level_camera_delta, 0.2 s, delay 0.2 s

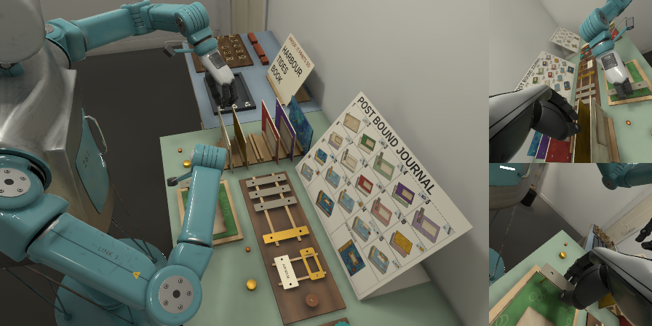R -116 717 581, -2 100 2, -23 -3 97, 20, tips 15 28 124, 21 62 126, 4 64 125. L -61 574 741, 0 100 0, -75 0 66, 6, tips 15 -36 125, 21 -57 125, 4 -57 125. Base. Camera 781, 0 74 67, 100 -1 0

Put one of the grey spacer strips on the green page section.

R500503500500500499486t501509498i500493498m500497499 L500500500500500500501t500500500i500500500m500500500 B500500500
